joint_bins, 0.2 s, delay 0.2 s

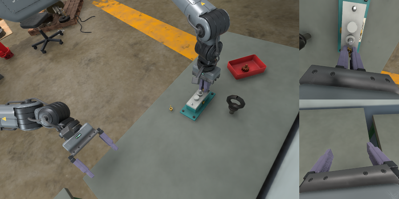R joints 12 50 -52 110 13 -49 -132, 524 -244 953, 79 0 -62, 10 -99 12, 94. L joints 68 15 -95 35 -66 -3 -165, 601 239 874, 0 0 -100, -100 7 0, 12. Torso joints 561. Base. Camera 818 -193 1456, -51 34 -79, 73 65 -20

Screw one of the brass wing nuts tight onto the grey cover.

128 128 128 128 128 128 128 255 129 129 129 131 127 127 129 74 128 128 128 128
